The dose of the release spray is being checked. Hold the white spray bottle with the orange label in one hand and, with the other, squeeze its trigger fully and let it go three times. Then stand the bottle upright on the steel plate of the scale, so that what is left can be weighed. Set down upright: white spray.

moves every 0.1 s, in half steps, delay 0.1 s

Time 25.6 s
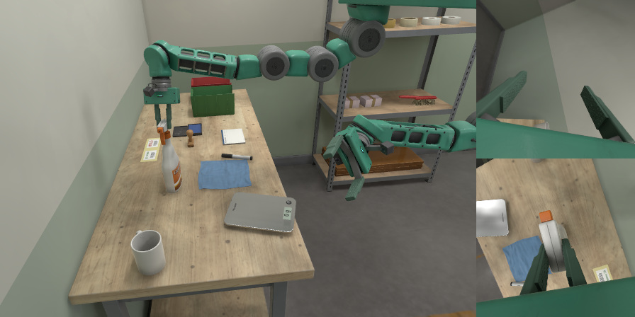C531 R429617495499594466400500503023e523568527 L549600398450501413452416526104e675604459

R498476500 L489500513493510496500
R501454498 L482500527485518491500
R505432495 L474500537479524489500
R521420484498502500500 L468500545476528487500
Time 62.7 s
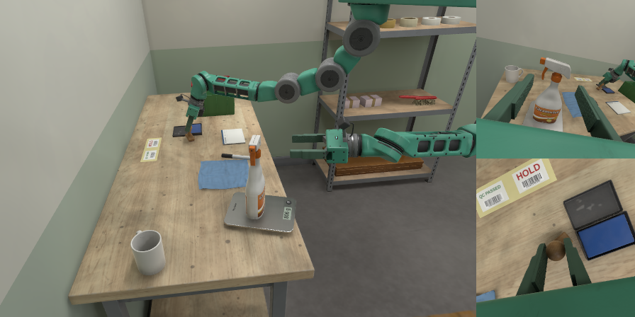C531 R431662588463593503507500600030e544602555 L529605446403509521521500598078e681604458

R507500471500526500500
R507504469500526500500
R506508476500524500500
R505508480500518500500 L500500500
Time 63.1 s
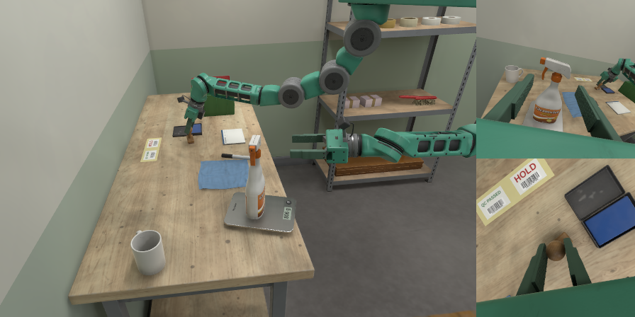C531 R432662582464593509524500597030e546605550 L529605446403509521521500598078e681604458

R503512489500510500500
R502512493500504500500
R501510496
R500504498
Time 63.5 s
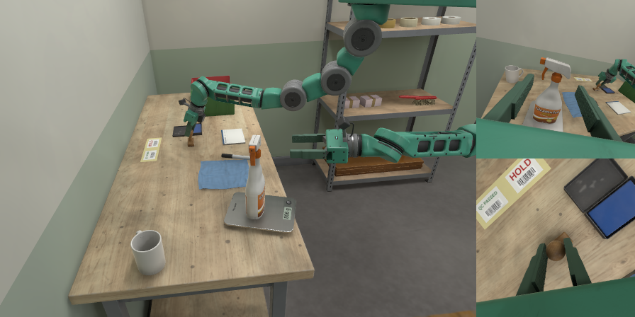C531 R433664580465593512533500595030e547606548 L529605446403509521521500598078e681604458

hold
hold
hold
hold
R500500500500500500530
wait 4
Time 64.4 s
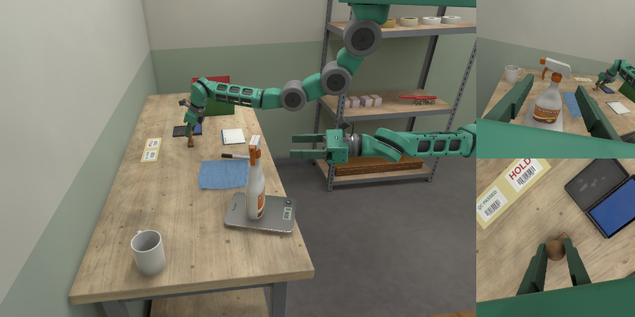C531 R433664579465593512533500594030e547606548 L529605446403509521521500598078e681604458

hold
hold
R500500500
hold
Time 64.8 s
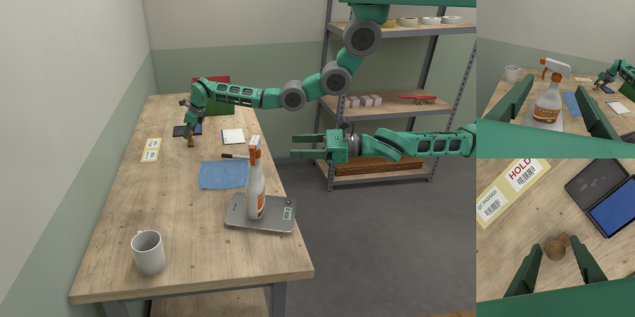C531 R433664579465593512533500594057e547606548 L529605446403509521521500598078e681604458

hold
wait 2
R502492500
R508478498
R517452494
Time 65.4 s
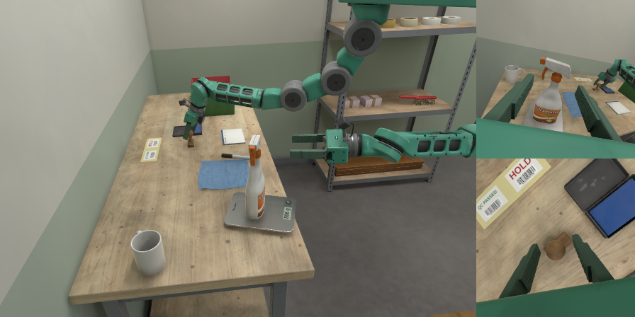C531 R433663579465593512533500594060e547607548 L529605446403509521521500598078e681604458

R530424488
R538406486
R538402486
R530420488e516488496 Le500502500
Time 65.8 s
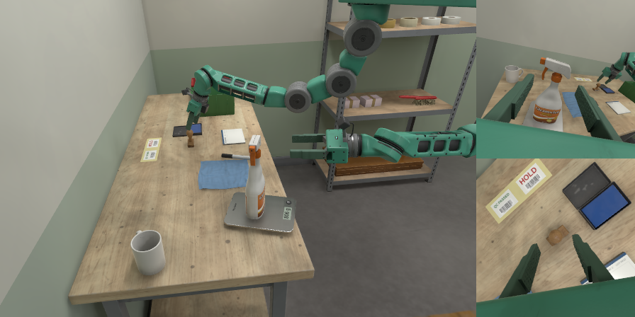C531 R439649577464593512533500595060e551608547 L529605446403509521521500598078e681604458

R521444493
R514470497
R506488499
hold
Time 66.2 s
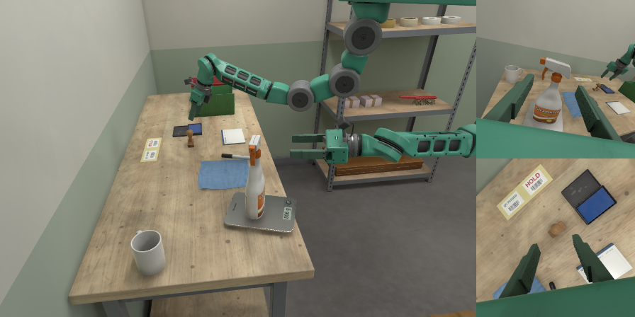C531 R443639576464593512533500594060e554606546 L529606446403509521521500598078e681604458

hold
R500500500
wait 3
R500502502
hold
hold
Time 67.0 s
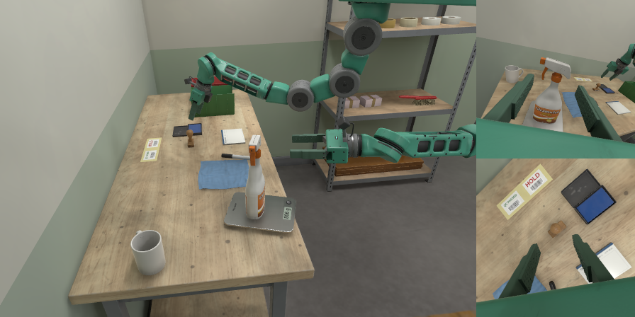C531 R443639576465593512533500594060e554606546 L529605446403509521521500598078e681604458

hold
hold
hold
hold
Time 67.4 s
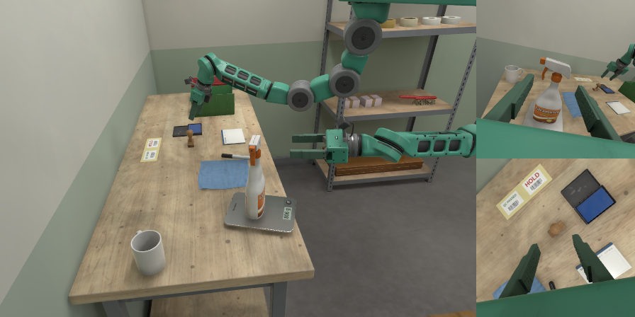C531 R443639576465593512533500594060e554606546 L529605446403509521521500598078e681604458

hold
hold
hold
hold
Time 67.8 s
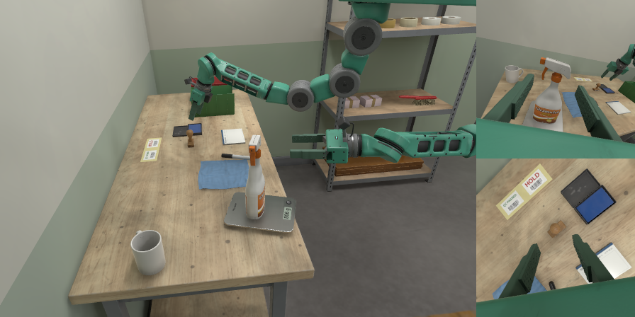C531 R443639576465593512533500594060e554606546 L529605446403509521521500598078e681604458

done
